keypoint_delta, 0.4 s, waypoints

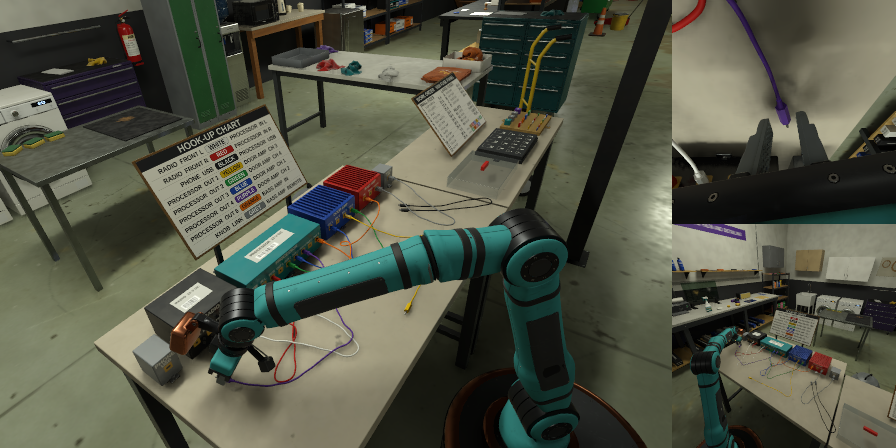R -293 782 561, -36 93 10, -26 0 -97, 27. Base. Camera 815, -3 57 82, 100 5 0

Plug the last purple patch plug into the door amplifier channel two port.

R500517500494501475508501527 B500500500
